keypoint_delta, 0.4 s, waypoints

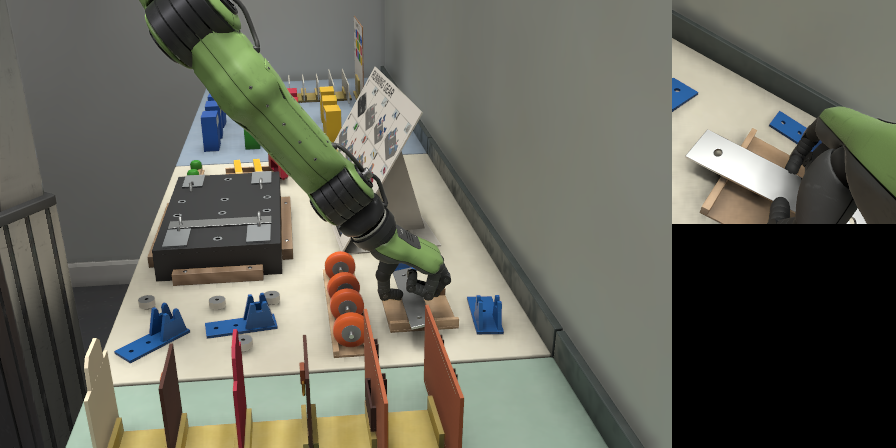R 97 540 961, -1 99 13, 100 1 6, 14, tips 17 26 107, 18 65 107, 6 44 64, -10 42 57. Base. Camera 566, -1 39 92, 100 3 0

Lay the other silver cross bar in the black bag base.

R492445527503497510475500501t500509495i502491496m500501499r500501499 B500500500
